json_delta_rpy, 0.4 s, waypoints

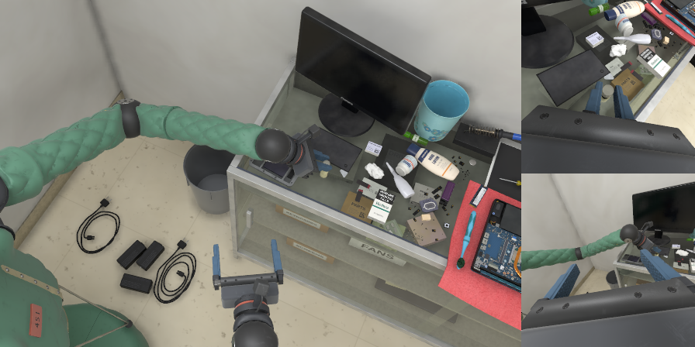R 612 -60 1067, 23 95 -19, 97 -24 -1, 110. L 927 186 833, 73 -11 -67, -15 -99 0, 21. Camera 492 -436 2156, 17 43 -88, 94 -33 2

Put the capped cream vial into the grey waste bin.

{"right": {"position": {"x": -0.2, "y": 0.7, "z": 0.2}, "rotation": {"roll": 0.0, "pitch": -0.1, "yaw": 0.0}}, "left": {"position": {"x": -0.3, "y": 1.0, "z": -10.6}, "rotation": {"roll": 0.0, "pitch": 0.0, "yaw": -0.3}, "grip": 0.10}}
